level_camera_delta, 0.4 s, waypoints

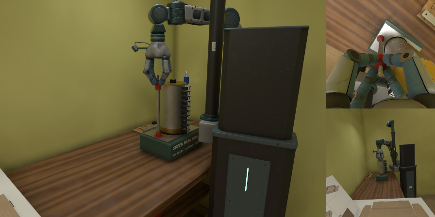R -21 140 961, 0 100 0, 81 0 58, 20, tips 0 -19 157, 19 0 157, 0 19 157, -20 0 157. Base. Camera 478, 0 26 97, 100 0 0

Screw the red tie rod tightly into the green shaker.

R500499499500413500507t500497500i503500500m500503500r497500500 B500500500
